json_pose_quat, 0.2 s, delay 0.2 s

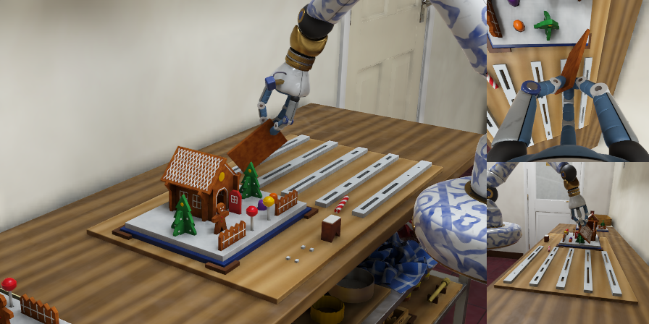R 536 -181 946, 34 -3 -94, 57 -79 23, 1, tips 0 -12 146, 5 5 146, -5 5 145. Camera 314 1274 1397, 18 -92 -34, -98 -20 1
{"arm": {"position": [0.536, -0.181, 0.946], "rotation": [0.069, 0.933, 0.316, 0.160], "gripper": 0.001, "thumb": [0.000, -0.012, 0.146], "index": [0.005, 0.005, 0.146], "middle": [-0.005, 0.005, 0.145]}}

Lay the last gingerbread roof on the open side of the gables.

{"arm": {"position": [0.549, -0.132, 0.949], "rotation": [0.201, 0.922, 0.261, 0.204], "gripper": 0.028, "thumb": [0.000, 0.014, 0.130], "index": [-0.023, -0.014, 0.119], "middle": [0.022, -0.013, 0.120]}}
